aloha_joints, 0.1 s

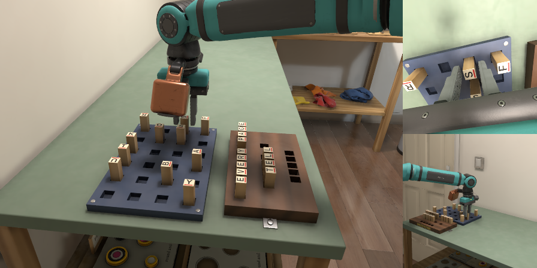R joints -21 29 72 0 79 -119, 882 310 36, 0 0 -100, -65 -76 0, 30. Camera 299 655 371, 72 -49 -49, -56 -83 1
[-0.362, 0.504, 1.254, -0.003, 1.379, -2.069, 0.27]

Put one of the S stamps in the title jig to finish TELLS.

[-0.363, 0.504, 1.254, -0.003, 1.381, -2.068, 0.00]
